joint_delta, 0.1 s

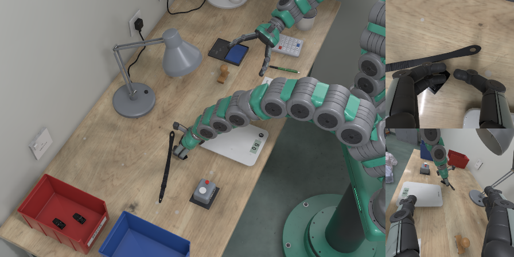R joints 52 5 27 35 24 14 -56, 492 -322 235, 70 62 -36, 72 -59 37, 126, tips 0 -75 146, 12 74 147, -12 74 147. L joints -21 16 -4 21 8 6 88, 747 -109 13, 46 -20 -87, -40 -92 0, 12, tips 0 15 130, 12 -14 131, -12 -14 131. Camera 728 848 1502, -2 -57 -82, -100 5 -1

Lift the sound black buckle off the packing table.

L499499504503499498494501i500500500m500501500
